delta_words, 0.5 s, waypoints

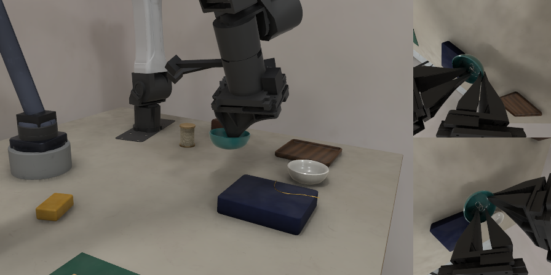R 49 181 615, 27 91 33, 40 -41 82, 13. L 48 191 653, 14 89 -44, 21 41 89, 4. Camera 267, 1 30 95, 100 -3 0

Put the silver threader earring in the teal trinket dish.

R left 6 up 11 near 3 tipnear 1 ccw 1 tipleft 1 close 1 L right 1 up 1 near 2 tipnear 1 close 4
